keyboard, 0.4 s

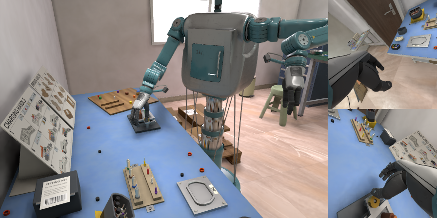R -117 485 989, 0 100 -1, -62 0 -79, 42, tips 21 20 124, 24 77 125, 6 78 126. L 412 307 714, 0 100 0, 23 0 97, 26, tips 15 -18 124, 15 -75 125, 7 -43 74. Base. Camera 554, -1 39 92, 100 2 0

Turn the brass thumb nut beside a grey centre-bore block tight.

R> a3 f1 w20 z2 thumb -4 -1 0
